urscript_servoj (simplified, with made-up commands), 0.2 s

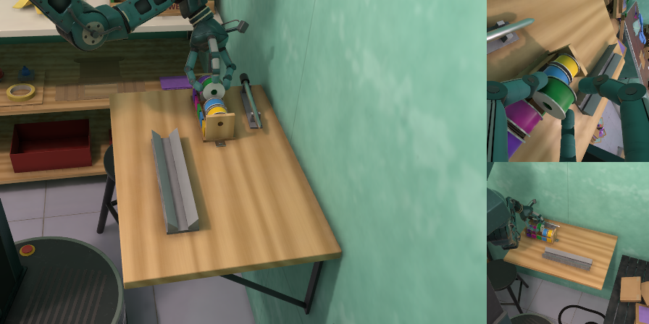R joints -44 28 76 -39 -85 161, 502 177 951, 19 -76 -62, -76 -51 39, 48, tips 0 -37 152, 20 12 149, -32 18 152. Torso joints 742. Base. Camera 550 -903 1610, 3 77 -64, 100 3 8
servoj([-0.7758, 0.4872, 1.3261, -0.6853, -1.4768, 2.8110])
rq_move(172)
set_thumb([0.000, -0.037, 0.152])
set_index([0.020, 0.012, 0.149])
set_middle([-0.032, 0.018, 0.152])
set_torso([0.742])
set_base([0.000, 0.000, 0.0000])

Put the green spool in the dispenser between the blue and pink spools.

servoj([-0.7784, 0.4775, 1.2709, -0.6885, -1.4225, 2.8480])
rq_move(198)
set_thumb([0.000, -0.027, 0.150])
set_middle([-0.020, 0.012, 0.149])
set_base([0.000, 0.000, -0.0003])
